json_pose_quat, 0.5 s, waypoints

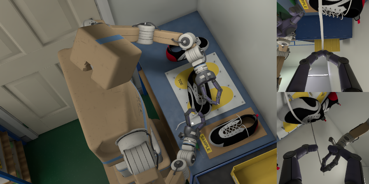R 353 -73 144, 62 79 2, -57 43 70, 24, tips 0 -20 130, 0 20 131. L 427 -100 237, 0 -95 -31, 100 0 0, 0, tips 0 6 146, 0 -4 147. Base. Camera 51 -580 1660, 5 43 -90, 92 -37 -12
{"right": {"position": [0.353, -0.073, 0.144], "rotation": [0.477, -0.047, 0.698, 0.532], "gripper": 0.024, "thumb": [0.000, -0.020, 0.130], "index": [0.000, 0.020, 0.131]}, "left": {"position": [0.427, -0.100, 0.237], "rotation": [0.416, 0.571, 0.573, -0.416], "gripper": 0.000, "thumb": [0.000, 0.006, 0.146], "index": [0.000, -0.004, 0.147]}, "base": [0.000, 0.000, 0.000]}

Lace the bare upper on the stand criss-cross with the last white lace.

{"right": {"position": [0.404, -0.088, 0.181], "rotation": [0.771, 0.026, 0.455, 0.444], "gripper": 0.023, "thumb": [0.000, -0.020, 0.129]}, "left": {"thumb": [0.000, -0.020, 0.130], "index": [0.000, 0.034, 0.119]}}
